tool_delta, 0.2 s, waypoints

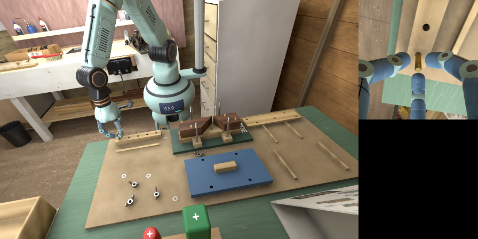R -313 454 534, 0 100 0, -14 0 -99, 21, tips 0 -19 147, 16 9 147, -16 9 146. Base. Camera 522, -7 61 79, 99 11 0

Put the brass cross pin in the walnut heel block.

R500500501500500500499t500503500i498499500m502499500 B500500500
